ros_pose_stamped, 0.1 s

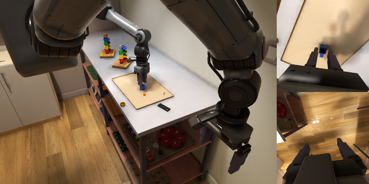R 346 -524 259, 0 0 -100, 0 -100 0, 94. L 469 185 58, 0 0 -100, 90 43 0, 33. Base. Camera 23 -733 686, 34 75 -57, 90 -43 -3
right_pose: {position: {x: 0.3459, y: -0.5238, z: 0.2588}, orientation: {x: 1.000, y: 0.000, z: 0.000, w: 0.000}}
right_gripper: {position: 0.0940}
left_pose: {position: {x: 0.4692, y: 0.1849, z: 0.0578}, orientation: {x: 0.533, y: 0.846, z: 0.001, w: 0.001}}
left_gripper: {position: 0.0333}
base: {forward: 0.0000, left: 0.0000, turn_left: 0.000}

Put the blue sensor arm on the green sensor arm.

right_pose: {position: {x: 0.3458, y: -0.5237, z: 0.2586}, orientation: {x: 1.000, y: 0.000, z: 0.000, w: 0.000}}
left_pose: {position: {x: 0.4692, y: 0.1858, z: 0.0541}, orientation: {x: 0.533, y: 0.846, z: 0.001, w: 0.001}}
base: {forward: 0.0000, left: 0.0002, turn_left: 0.000}
